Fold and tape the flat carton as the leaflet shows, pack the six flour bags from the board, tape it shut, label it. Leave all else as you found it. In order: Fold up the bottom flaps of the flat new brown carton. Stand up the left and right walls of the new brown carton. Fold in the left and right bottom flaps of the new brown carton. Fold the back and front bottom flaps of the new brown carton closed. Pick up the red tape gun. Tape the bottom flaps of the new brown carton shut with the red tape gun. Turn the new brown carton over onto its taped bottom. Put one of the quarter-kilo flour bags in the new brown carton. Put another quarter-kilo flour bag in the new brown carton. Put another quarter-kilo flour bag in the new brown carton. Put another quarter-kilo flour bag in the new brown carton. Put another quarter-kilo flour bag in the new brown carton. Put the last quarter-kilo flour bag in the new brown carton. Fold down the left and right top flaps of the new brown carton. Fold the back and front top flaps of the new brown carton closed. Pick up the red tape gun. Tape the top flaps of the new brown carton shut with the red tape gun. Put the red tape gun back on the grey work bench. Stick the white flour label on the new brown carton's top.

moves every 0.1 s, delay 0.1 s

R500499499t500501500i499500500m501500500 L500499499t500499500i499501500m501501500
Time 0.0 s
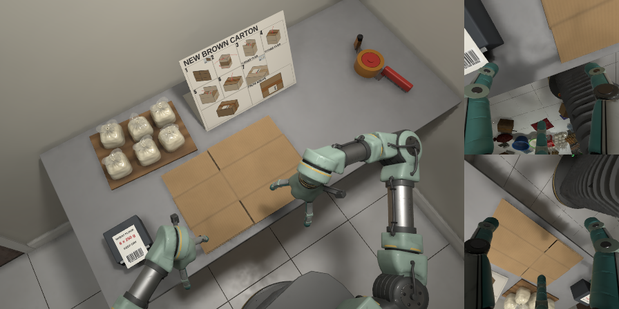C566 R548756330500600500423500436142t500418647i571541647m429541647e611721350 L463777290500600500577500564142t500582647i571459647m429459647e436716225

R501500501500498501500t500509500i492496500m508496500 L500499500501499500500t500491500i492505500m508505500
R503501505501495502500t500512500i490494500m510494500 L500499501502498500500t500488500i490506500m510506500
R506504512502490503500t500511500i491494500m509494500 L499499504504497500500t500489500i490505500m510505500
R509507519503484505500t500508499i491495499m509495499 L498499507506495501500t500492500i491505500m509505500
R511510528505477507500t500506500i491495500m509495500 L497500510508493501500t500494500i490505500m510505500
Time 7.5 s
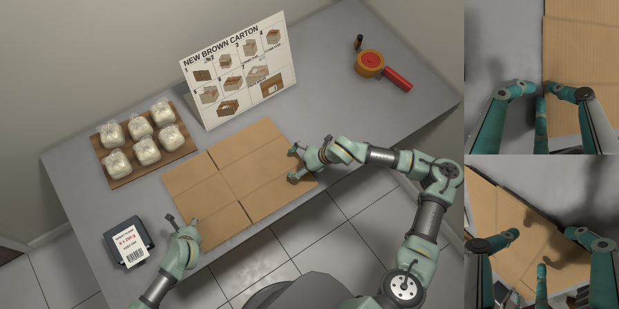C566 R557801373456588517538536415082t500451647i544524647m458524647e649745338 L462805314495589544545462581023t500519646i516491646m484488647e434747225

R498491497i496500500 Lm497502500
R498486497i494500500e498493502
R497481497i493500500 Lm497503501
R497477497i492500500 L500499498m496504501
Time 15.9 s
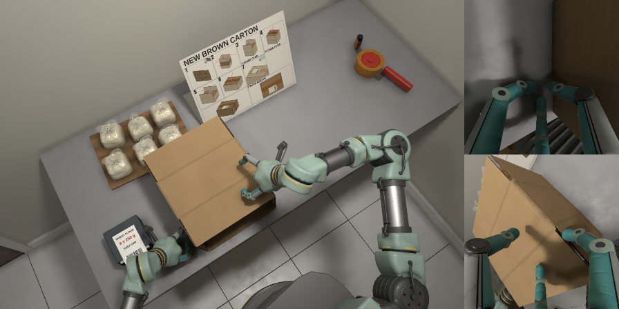C566 R513756346456584532554553435080t500452647i539523646m455523646e603722351 L459802305536581546531443576022t500520647i516491646m483491647e430755207

R494505496i502503500 L492467439499498509500
R494506496i502503501m506503500 L494460442499497510500
R494506496 L496452446499497510500
R494506496i502503501m506503501 L497447450499497511500
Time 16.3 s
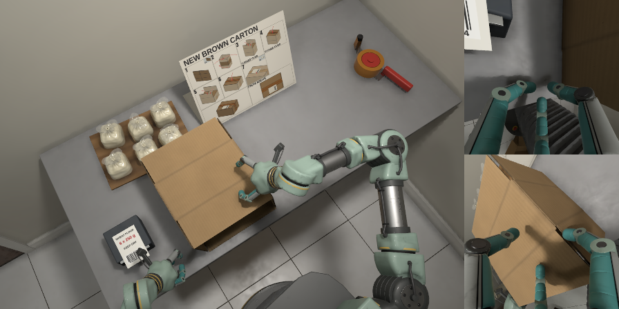C566 R511756344456584531554553435081t500452647i541523646m456523646e601721351 L455794286527584547534446577022t500520647i516491646m483491647e427748190

R492507495m506504501 L496445455500498510500
R490509494 L496446460500498510500
R487511492 L495449466500498508500
R484513490m507504501 L494453471499498507500
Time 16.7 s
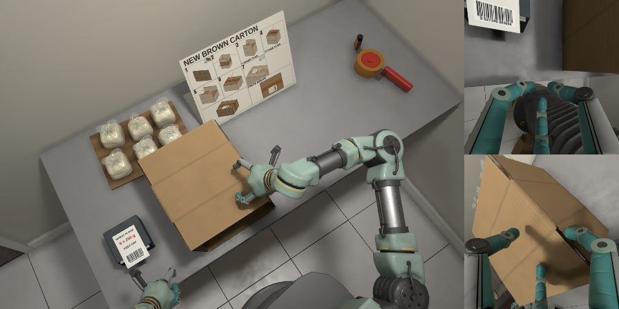C566 R508757343456584531554553434083t500452647i543525647m456523646e598721351 L453778272515586548538450578022t500520647i516491646m483491647e428739176

R481515488i499501500m507505501 L492456476499499506500
R479517488m508505501 L491460480499499505500
R479519487i499500500 L492464484499500504500
R479520487m510505500 L494469487499500504500
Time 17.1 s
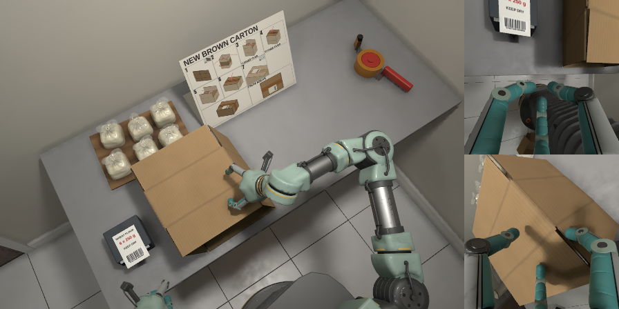C566 R502760339456584531554553434084t500452647i543526647m455524647e591722350 L450764263508587548540453579022t500520647i516491646m483491647e429732170

R479521487i499499500 L496476490499500503500
R480521486i499498500 L498483493
R482520487
R484518488m504502500 L500494498
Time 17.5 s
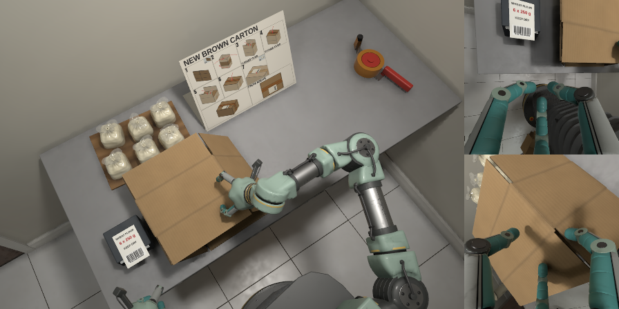C566 R496766335456584531554552434081t500452647i542525647m461526647e583725349 L448756260505588547541455579022t500520647i516491646m483491647e430729168

R488515491m503502500
R492510494m501501500
R498506498
R503502501i497502500m496503501
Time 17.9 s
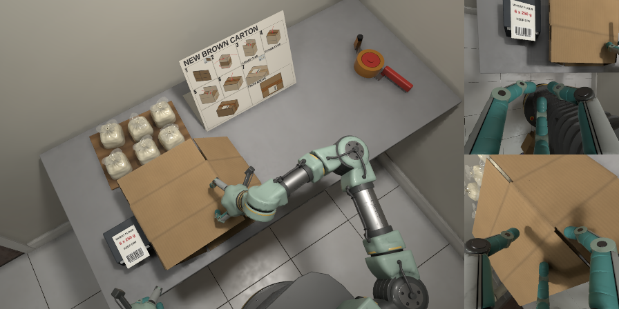C566 R491770332457584532554553434078t500452647i545523647m465525646e578727348 L448755259505588547541455579022t500520647i516491646m483491647e430728168

R508496505i496503500m494503501
R515490509m493503501
R522483513m493503501
R529477516i500500499
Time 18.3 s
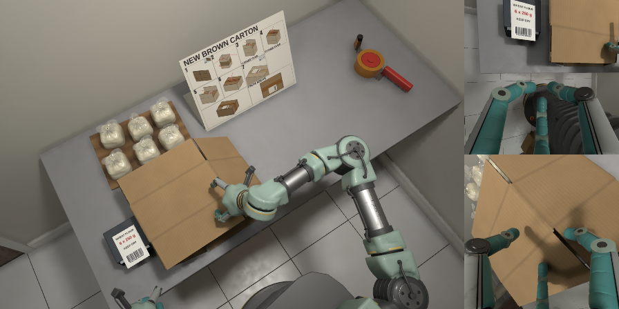C566 R492769333457585532555552435080t500452647i542525647m460525647e579726349 L447755259505588547541455579022t500520647i516491646m483491647e430728168

R533475518i501499500m497501500
R535476520m499500500
R535479521500500501500
R536483522499500502500m500499500
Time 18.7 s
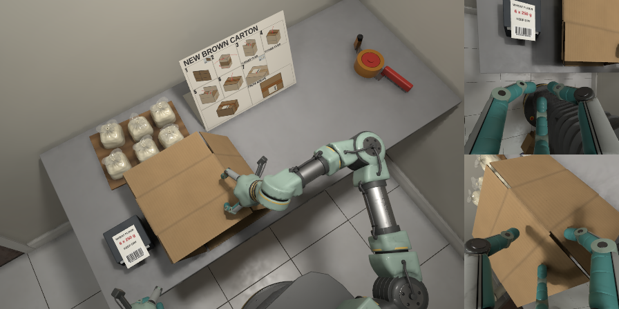C566 R501762339457584532554553435083t500452647i542524646m456526647e589723350 L448755259505588547541455579022t500520647i516491646m483491647e430728168

R537486523499500503500m501499500
R538488523498500503500m502499500
R538491523498500504500m503500500
R536493522498500504500m504500500
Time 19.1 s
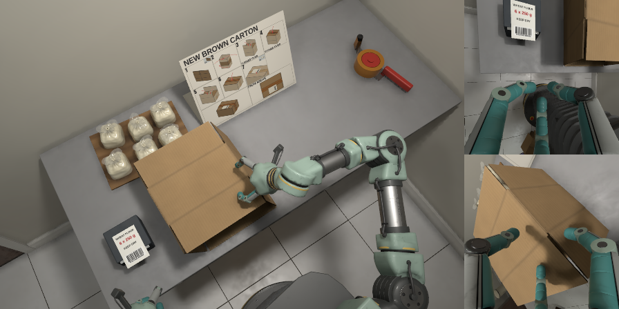C566 R512758345454583531553553434083t500452647i543524647m454524647e604723351 L448755259505588547541455579022t500520647i516491646m483491647e430728168

R535494521498500504500
R533494520498500503500m504501500
R531492519498500503500
R529489517
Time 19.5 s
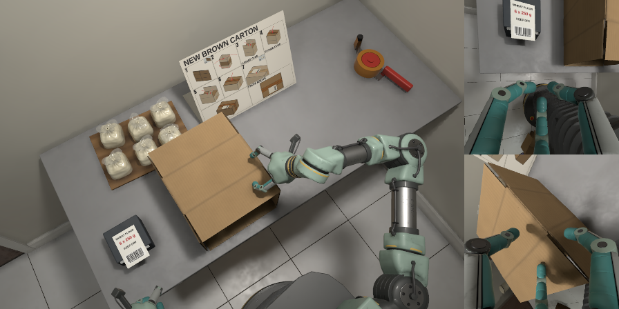C566 R523756352451582529551554433081t500452647i543524647m458524647e618726350 L448755259505588547541455579022t500520647i516491646m483491647e430728168

R527488515499500502500m499500500
R523487513m499499500
R518489510
R513492507
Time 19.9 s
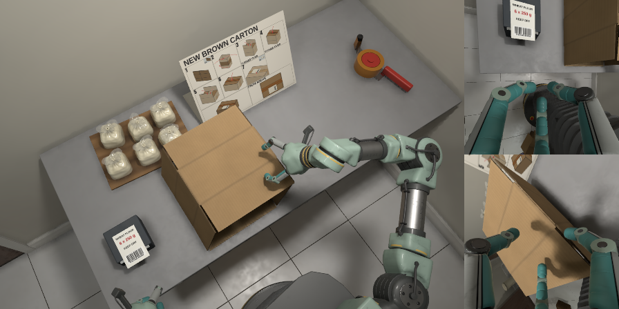C566 R531753357449582528550554432081t500452647i543524647m459525647e627727348 L448755259505588547541455579022t500520647i516491646m483491647e430728168

R508495504
hold
hold
R501498499
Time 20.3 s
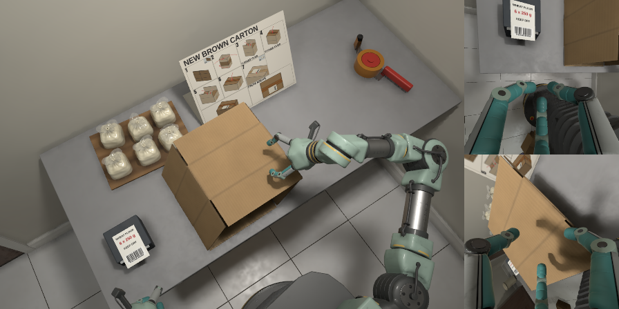C566 R534751359449581527550554432081t500452647i543524647m458524647e630727347 L448755259505588547541455579022t500520647i516491646m483491647e430728168

hold
hold
hold
hold
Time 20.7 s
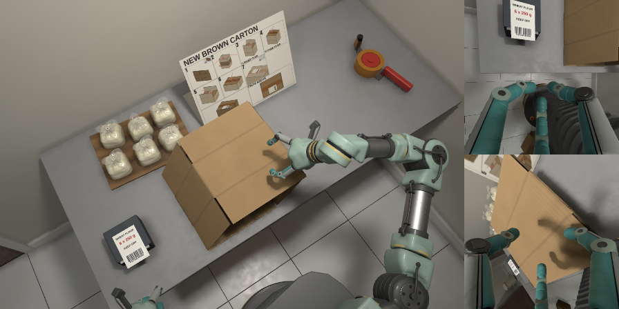C566 R534751359449581527550554432081t500452647i543524647m458524647e630727347 L448755259505588547541455579022t500520647i516491646m483491647e430728168

R501499500 L501499500
hold
hold
hold
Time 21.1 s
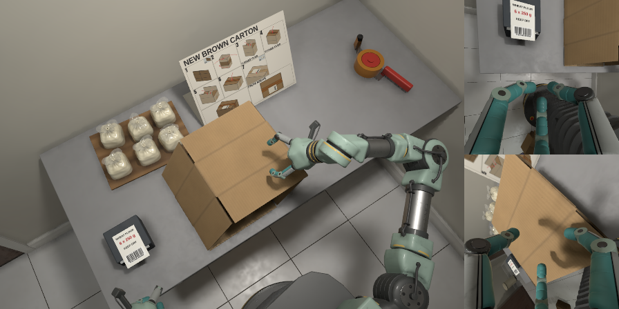C566 R534751359449581527550554432081t500452647i543524647m458524647e630727347 L448755260505588547541455579022t500520647i516491646m483491647e430728168

hold
R504497502498501501500t500496500i503502500m496502500 L501500503500497499500t500508500i508496500m493496500
R507493505497502502500 L501501508500494496500t500517500i515491500m485491500
R512488511494503503500 L502503516500489492500t500523500i521488500m479488500
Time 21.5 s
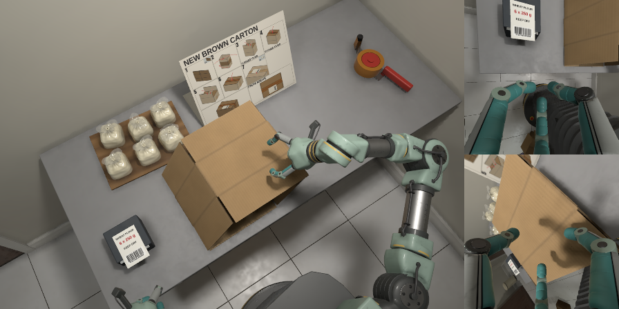C566 R534751359449582527549554432082t500451647i543525647m458524647e631727347 L448755260505588547541455580025t500521647i518490646m482490646e430728168

R517483517492504504500 L502505525500485488500t500525500i523487500m477487500
R524479524489506505500 L501508534500480484500
R529478529487507505500 L501510541499475481500e493507536
R532481532486508505500 L501512545499472478500e494508539
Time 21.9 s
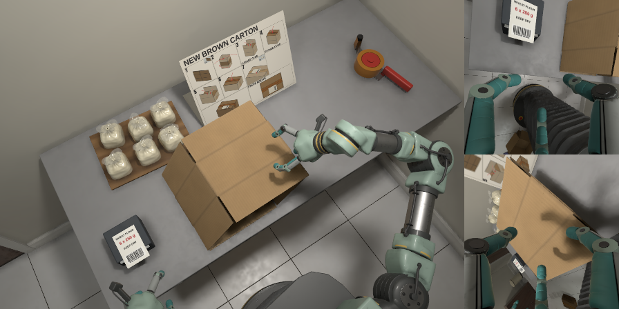C566 R539747364447582523545550426088t500448647i545526647m455526647e634727345 L448757266508588547524452584081t500550647i542476647m458476647e428729174

R534487534485508505500 L502512546498471477500e495510541
R533497533484508505500 L502512547498471477500m499499500
R532508532484508505500 L501513547497471477500
R528520528484508505500 L501513548497471476500
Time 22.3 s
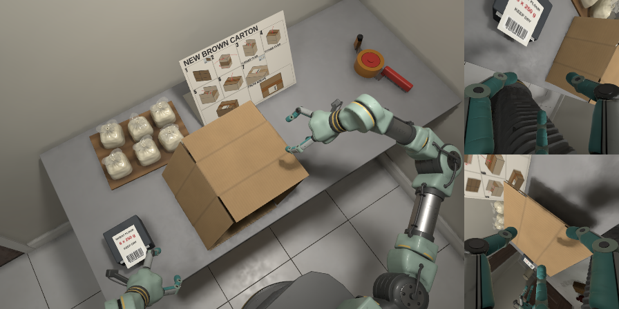C566 R548743374444582515536540415088t500448647i545526647m455526647e640728343 L449761280514586549487453587088t500552647i545474646m455474647e427732186

R525530525484508505500 L501513548496471476500
R521539522484508504500 L501513548496471476500
R519544519484508503500 L501513547495471476500
R517546517484508503500 L501514546495472476500
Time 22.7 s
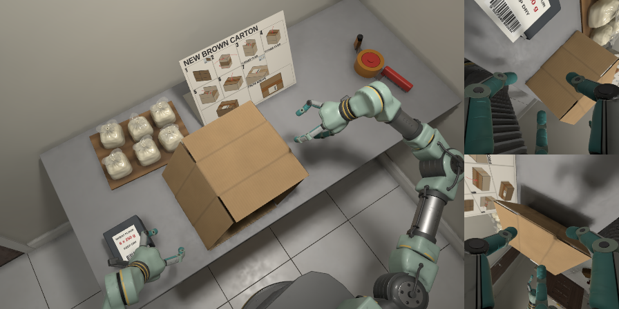C566 R556751382441580505527526407088t500448647i545526647m455526647e644732341 L449765296521584550450465579089t500552647i545474646m455474647e427737200

R515546515485508502500 L501516543495474477500
R511544511487507502500 L501524537495477480500
R505542506489506501500 L500533529496481484500
R498537500493504501500 L499544520497487489500
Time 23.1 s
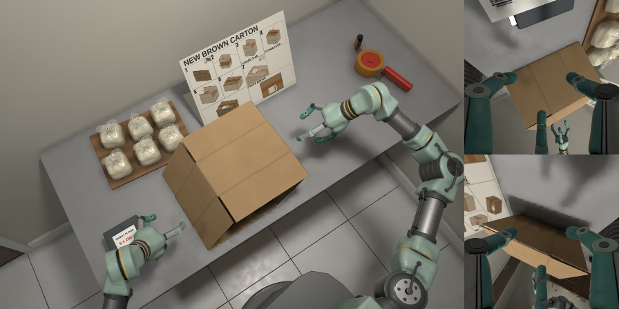C566 R561765387439579497518510402088t500448647i545526647m455526647e646737340 L450770310527581552424485563089t500552647i545474646m455474647e429742212

R491533495 L498553511498492493500
R487528491498501500500e496507502 L498555504
R486523490 L498552500
R489517491 L498542498
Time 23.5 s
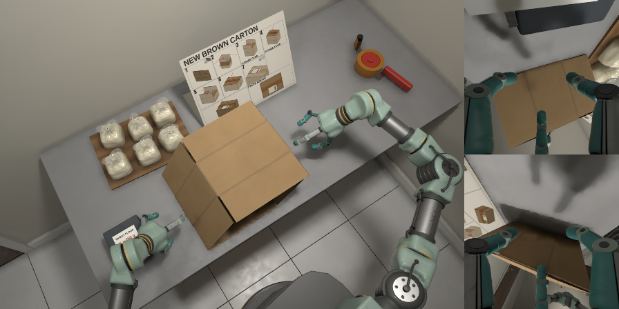C566 R560777387438578494515504401088t500448647i545526647m455526647e646741340 L450785315529580552416495554089t500552647i545474646m455474647e431752215

R492511493 L499531498
R495506495 L499518498
hold
L500502498
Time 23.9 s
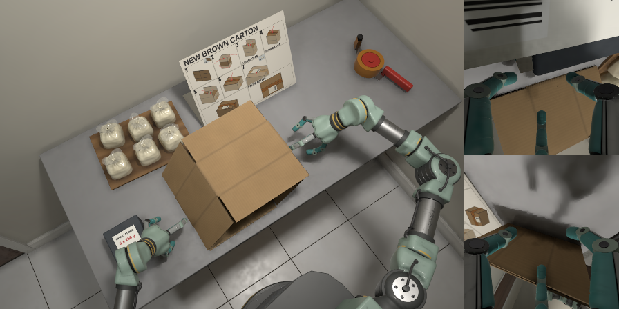C566 R557781385438578493515503401088t500448647i545526647m455526647e645741341 L449796315529580553416496553089t500552647i545474646m455474647e432758214

hold
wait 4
L499498498
hold
hold
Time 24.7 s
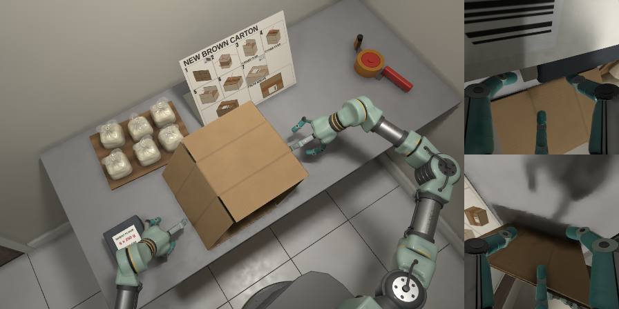C566 R556782385438578493515503401088t500448647i545526647m455526647e645742341 L449797315529580553416495553089t500552647i545474646m455474647e432759214

hold
L500499499
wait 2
R498498497
R495498495 L501499499
R491499492 L502499500
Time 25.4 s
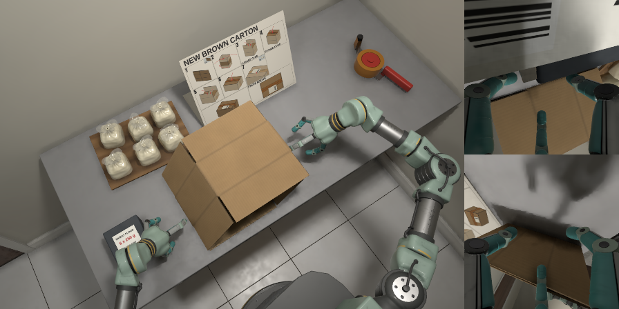C566 R556782385438578493515503401088t500448647i545526647m455526647e645742341 L449797315529580553416495553089t500552647i545474646m455474647e432759214

R486499490 L502500500
R482500487 L503500501
R478500485 L503501501
R476500483 L504501501
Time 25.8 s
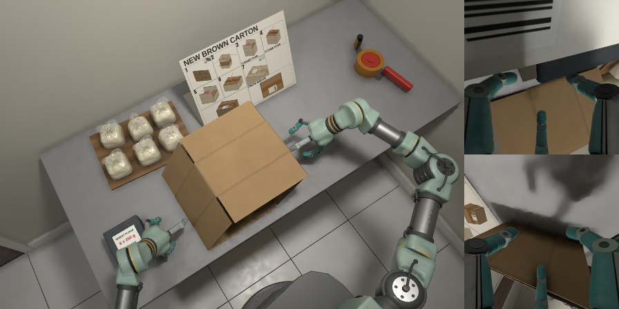C566 R553782383438578493515503401088t500448647i545526647m455526647e644742341 L449798316529580553416495553089t500552647i545474646m455474647e432759214

R475500482 L504500501
R475500482 L504500502
R475501483 L504498502
R478505484 L504495502
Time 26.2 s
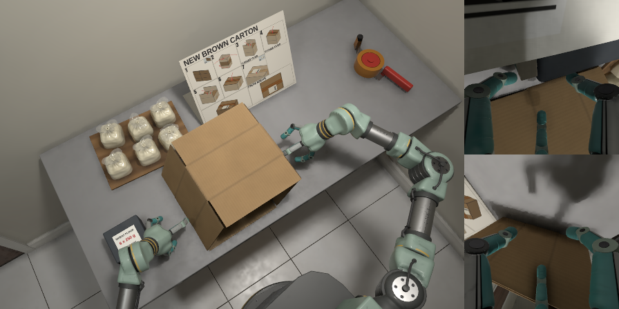C566 R545782378438578493515503401088t500448647i545526647m455526647e641743343 L450798316529580553416495553089t500552647i545474646m455474647e432759215

R481509486 L504491502
R485513488 L505486502
R488516490 L506482502
R490516492 L506481502
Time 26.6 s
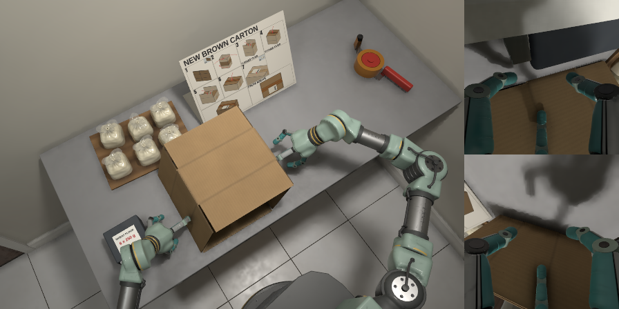C566 R539785374438578493515503401088t500448647i545526647m455526647e638744344 L452796317529580553416495553088t500552647i545474646m455474647e433758216

R492514493 L507483503
R494510495m499501499 L506487503m496498500
R495506496 L505491502m494497500
L504495501m492496501
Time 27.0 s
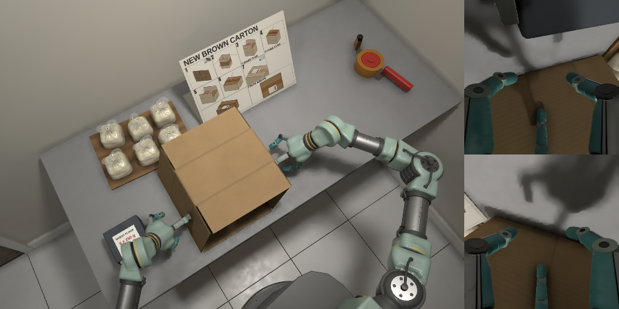C566 R537790372438578493515503401087t500448647i545526647m456525647e637746344 L453791318529580553415495553085t500552647i545474646m460476646e432756217

Rm496503500 Lm491495501
Lm489494501
Rm495503500 Lm487494500
Rm495504500 Lm486493500
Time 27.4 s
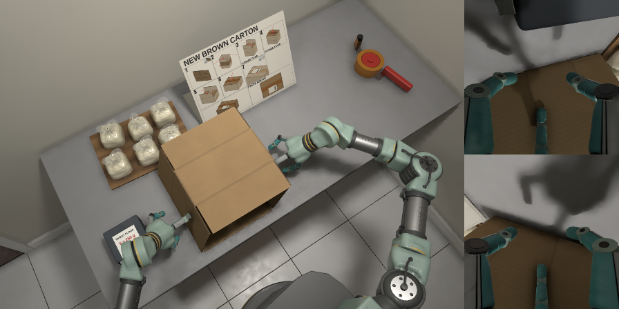C566 R536791372437578493515503401087t500448647i545526647m457525646e636747344 L453791318529580553415495553084t500552647i545474646m461477646e432755218

Rm494504500 Lm485493500
L503499500m485492500
Rm494504500 Lm485492499
R498497497 L503497500m485492499
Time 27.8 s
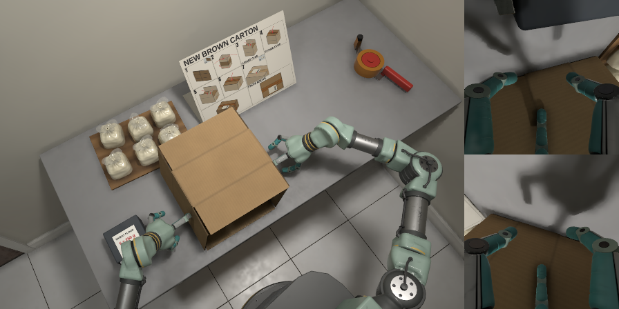C566 R536791372437578493515503401088t500448647i545526647m456526646e636747344 L453791319529580553415495553086t500552647i545474646m458476647e432755218

R498494498 L503494501m485492499
R497489499m494504500 L502489502m485493499
R496482500 L501482504m486493499
R495475502 L500475505
